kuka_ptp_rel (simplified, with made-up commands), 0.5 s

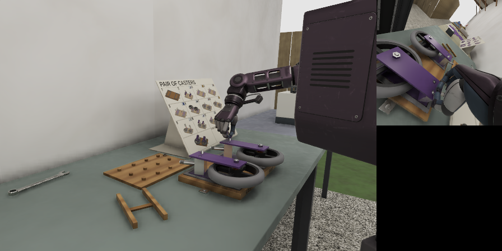R joints 86 28 -99 73 128 -72 -83, 500 -43 82, -1 0 -100, -48 88 0, 4, tips 14 26 91, 15 47 92, 6 38 53, -8 36 47, -18 35 43. Torso joints 641. Base. Camera -223 436 307, 89 -41 -21, -41 -91 1

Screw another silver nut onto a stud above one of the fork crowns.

PTP_REL {A1 10.28, A2 8.39, A3 -15.63, A4 22.45, A5 -18.51, A6 34.66, A7 54.68}
GRIP(0.1)
SET_torso({t1 1.5})
